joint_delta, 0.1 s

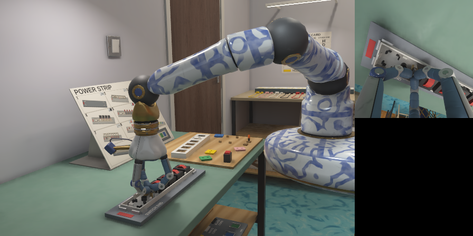R joints -83 71 -64 80 65 70 103, 427 416 27, 0 1 -100, -2 -100 -1, 3, tips 0 -12 131, 7 5 132, -7 5 132. Torso joints 499. Base. Camera 10 1021 348, 47 -86 -19, -88 -47 -4

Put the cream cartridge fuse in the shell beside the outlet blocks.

R500501500499500500501511t500498501i507503501m493502501 B500500500
